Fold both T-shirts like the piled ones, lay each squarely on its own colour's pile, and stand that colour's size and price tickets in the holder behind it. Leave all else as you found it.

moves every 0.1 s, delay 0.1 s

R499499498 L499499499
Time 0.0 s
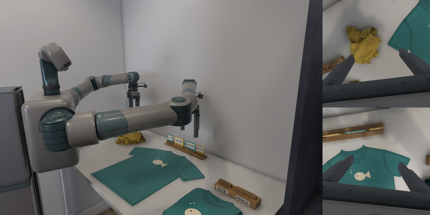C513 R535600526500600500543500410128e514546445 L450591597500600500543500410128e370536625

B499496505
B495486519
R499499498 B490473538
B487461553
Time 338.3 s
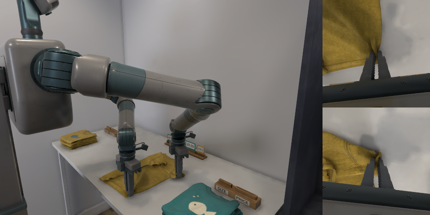C513 R517642485500600500534500406006e533527416 L461642451500600500567500426004e441541526

hold
L498502502500500500500
R498501500
hold
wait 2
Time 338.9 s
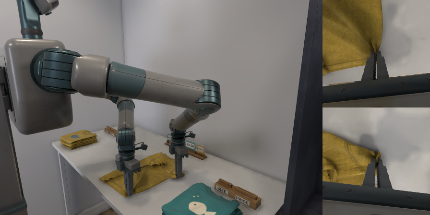C513 R517642485500600500534500406006e532527416 L460642451500600500567500426004e441541527

R498502500
hold
R498501500
hold
hold
R498502500
hold
hold
R498501500
hold
hold
hold
R498502500
hold
hold
R498501500
hold
hold
R498502500
hold
hold
R498501500
hold
hold
hold
R498502500
hold
hold
R498501500
hold
hold
R498502500
hold
hold
R498501500
hold
hold
R498502500
hold
hold
R498501500
hold
hold
R498502500
hold
hold
R498501500
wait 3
R498496500501497501500 L498499501499500499500
R497489501503495501500 L498497502498500498500
R496483503504493502500 L498495502497500497500
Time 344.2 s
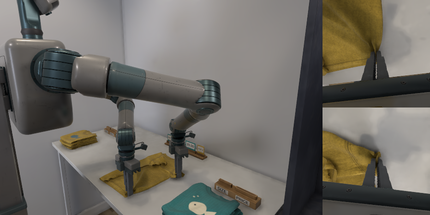C513 R517641485500600501536501407006e533527415 L460642452501600499567499426004e441541528

R495478504505492502500 L497492502496500497500
R494475506505491502500 L496491502495500496500
R492474508505490502500 L496490503495500496500
R490475510505490502500 L495490505495500495500
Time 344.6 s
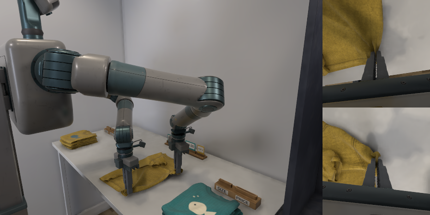C513 R516634487497600506544507411006e534523412 L459640452505600495567493426004e439540532

R488476513505490502500 L494490506495500495500
R485477516506489502500 L493491507494500495500
R483477519506489502500 L492491507494500495500
R481479521507489502500 L491491508494500495500
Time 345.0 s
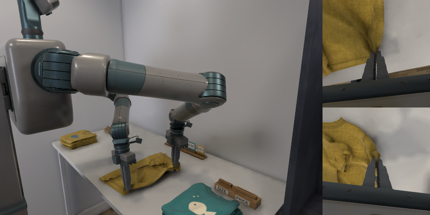C513 R512627491494599512554513417006e535520411 L458637454510599489566485427004e435540539

R480482523507489502500 L490491509494500495500
R479485524507488502500 L490493510493500495500
R478488525507487502500 L489494511493500495500
R477492527507487502500e497502517 L489496511493500495500
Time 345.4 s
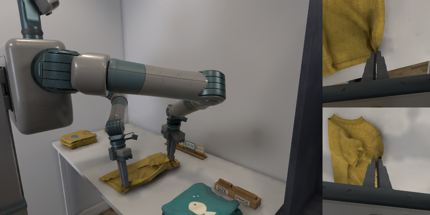C513 R505622499489598518563520425006e535519413 L455635457516597482565476428004e429541547

R477497527507487503500e497503516 L489497511493500494500
R477501526507488503500e496507517 L489498510493500494500
R478506525507488503500 L489500510493500494500
R480510523508488502500 L490502509493500494500
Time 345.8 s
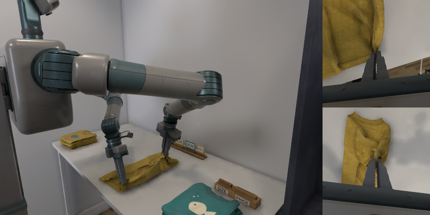C513 R498622507483596523572528436006e533521418 L452634460522594475563467430004e420543555

R481514521508487502500 L491504508494500494500
R484517517507488502500 L492505507494500495500
R487520514507489502500 L494505506494500495500
R490521510506489502500 L495506504494500495500
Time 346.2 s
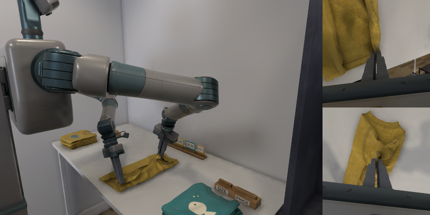C513 R493627512477593527579534449006e532527421 L450636463528591469561459433004e411547561

R493521508506490502500 L496507503494500495500e471516513
R494520505506491501500 L497507502495500496500e472517511
R496519504505492501500 L497506501496500496500e473518508
R497513502 L498504501e481513505
